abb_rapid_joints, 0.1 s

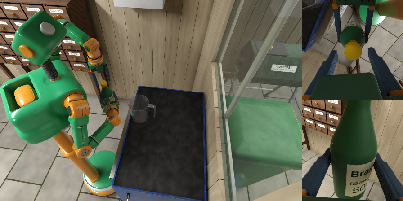R joints -26 15 2 134 -96 71 -67, 255 1 128, 26 94 -23, 96 -27 -1, 70. L joints 157 2 -119 102 -24 69 149, 253 -7 258, 1 1 -100, -99 15 -1, 56. Torso joints 946. Camera 64 -731 976, 35 50 -79, 81 -59 -1
T_ROB_R: MoveAbsJ [-26.3,14.6,1.8,133.7,-96.3,71.1,-66.7], vmax, fine, tool0;
T_ROB_R: g_MoveTo 69.6;
T_ROB_L: MoveAbsJ [156.5,1.7,-118.7,102.4,-23.7,69.3,149.2], vmax, fine, tool0;
T_ROB_L: g_MoveTo 56.0;
Set_torso [945.7];

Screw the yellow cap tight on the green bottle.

T_ROB_R: MoveAbsJ [-26.3,14.6,1.8,133.7,-96.2,71.1,-66.7], vmax, fine, tool0;
T_ROB_R: g_MoveTo 63.9;
T_ROB_L: MoveAbsJ [155.5,0.8,-119.3,103.7,-24.2,67.1,149.7], vmax, fine, tool0;
